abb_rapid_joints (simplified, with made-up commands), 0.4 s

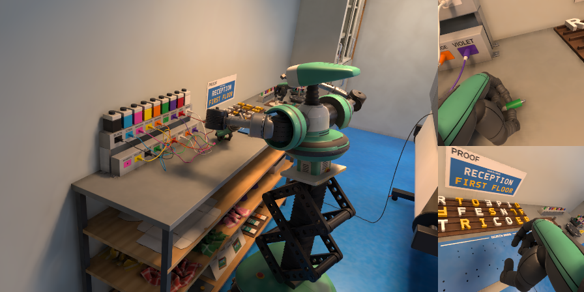R joints -15 93 44 127 67 -74 68, 495 -337 222, 24 11 -97, 90 -41 17, 13, tips 17 27 106, 17 66 108, 7 44 74, -10 40 66, -21 39 60. L joints 96 29 -104 102 39 -70 127, 573 12 -4, 20 -35 -91, -86 -51 1, 2, tips 18 -34 106, 18 -59 107, 6 -44 65, -10 -41 59, -21 -41 53. Torso joints 213. Base. Camera -738 1389 756, 64 -66 -39, -68 -72 9
T_ROB_R: MoveAbsJ [-14.6,92.8,44.0,126.8,66.6,-74.1,68.3], v10, fine, tool0;
T_ROB_R: g_MoveTo 12.8;
T_ROB_R: Set_thumb [17.0,27.2,106.2];
T_ROB_R: Set_index [17.3,66.2,107.6];
T_ROB_R: Set_middle [6.6,43.7,73.6];
T_ROB_R: Set_ring [-10.3,39.9,65.8];
T_ROB_R: Set_little [-21.3,38.9,59.7];
T_ROB_L: MoveAbsJ [95.9,28.9,-104.0,102.4,38.8,-70.5,127.4], v10, fine, tool0;
T_ROB_L: g_MoveTo 2.5;
T_ROB_L: Set_thumb [17.6,-34.4,105.9];
T_ROB_L: Set_index [18.2,-59.4,107.3];
T_ROB_L: Set_middle [6.4,-44.4,65.4];
T_ROB_L: Set_ring [-9.7,-41.2,58.7];
T_ROB_L: Set_little [-21.3,-41.0,52.7];
Set_torso [212.7];
Set_base [0.0,0.0,0.0];

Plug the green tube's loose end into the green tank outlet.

T_ROB_R: MoveAbsJ [-14.5,92.8,44.0,126.8,66.6,-74.2,68.3], v10, fine, tool0;
T_ROB_R: g_MoveTo 13.2;
T_ROB_R: Set_index [17.3,66.6,107.4];
T_ROB_R: Set_middle [6.6,43.9,73.4];
T_ROB_R: Set_ring [-10.4,40.0,65.5];
T_ROB_R: Set_little [-21.1,39.3,59.5];
T_ROB_L: MoveAbsJ [97.9,29.7,-101.7,104.0,41.7,-72.7,125.6], v80, fine, tool0;
T_ROB_L: g_MoveTo 0.2;
T_ROB_L: Set_thumb [19.7,-51.2,96.3];
T_ROB_L: Set_index [21.4,-43.9,98.2];
T_ROB_L: Set_middle [6.4,-44.4,65.3];
T_ROB_L: Set_ring [-10.3,-42.5,57.3];
T_ROB_L: Set_little [-21.1,-41.1,52.4];
Set_base [0.0,-0.2,0.0];
